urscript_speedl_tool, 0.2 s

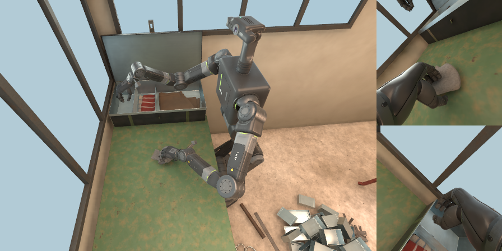R -396 869 935, -7 100 -2, -95 -7 -30, 17, tips 15 31 124, 21 63 125, 4 63 125, -13 63 122, -27 65 110. L -107 1095 658, -14 98 11, 80 18 -58, 50, tips 15 -14 124, 21 -79 125, 4 -80 125, -13 -80 122, -28 -82 110. Base. Camera 1933, 0 77 64, 100 0 0

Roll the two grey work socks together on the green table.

speedl(in_tool([0.000, 0.000, 0.000, 0.00, 0.00, 0.00]), a=5) # right
rq_move(209) # right
set_thumb([0.000, 0.000, 0.000]) # right
set_index([0.000, 0.000, 0.000]) # right
set_middle([0.000, 0.000, 0.000]) # right
set_ring([0.000, 0.000, 0.000]) # right
set_little([0.000, 0.000, 0.000]) # right
speedl(in_tool([0.003, 0.002, 0.014, 0.00, 0.00, 0.00]), a=5) # left
rq_move(122) # left
set_thumb([0.000, 0.000, 0.000]) # left
set_index([0.000, 0.000, 0.000]) # left
set_middle([0.000, 0.000, 0.000]) # left
set_ring([0.000, 0.000, 0.000]) # left
set_little([0.000, 0.000, 0.000]) # left
set_base([0.000, 0.000, 0.00])
